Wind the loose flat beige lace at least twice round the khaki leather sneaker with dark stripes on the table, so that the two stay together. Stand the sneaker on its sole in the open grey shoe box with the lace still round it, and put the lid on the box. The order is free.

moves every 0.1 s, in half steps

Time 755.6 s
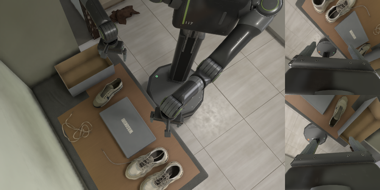C568 R466764410500600500402500520110e434696475 L528760323500600500402500519110e577728374

R502498503500500500487 L504498502
R498502497498502501500
R492506486494506502475
R481516469490512503500
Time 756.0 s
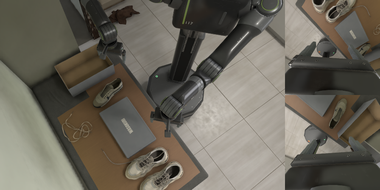C568 R464765408499600497403500523102e434699475 L529760323500600500402500519110e577728374

R469526453486518505462
R459534441485522507500
R453538430485526507479
R452538426485528507500
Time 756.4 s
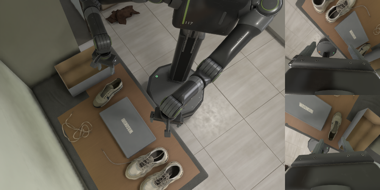C568 R454773394494599487408500540059e439723473 L528760323500600500402500519110e577728374

R452538426486530508487
R451538427487530510500
R452536426489530509487 L504498505
R452536426491532507500
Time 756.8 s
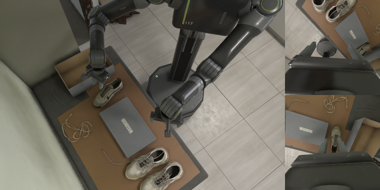C568 R443782377486597481420500560033e448743461 L528760323500600500402500519110e576728374

R452536426492532509491
R454534424493532511500
R454534424495534509500
R454532424494536512500
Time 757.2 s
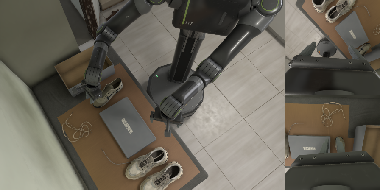C568 R433791360475595483438498578024e458753443 L528760323500600500402500519110e576728374

R454532424493534513500
R457530425493534513500
R457528425492536516500
R459526431491534517500
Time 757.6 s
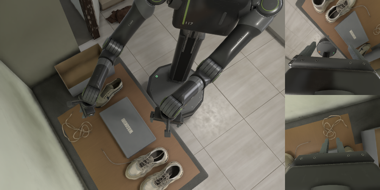C568 R423799343462592487460497592024e466754422 L528760323500600500402500519110e576728374

R465522439489530519500
R473514455491524515500
R482506471492516509500
R490500487495508506500
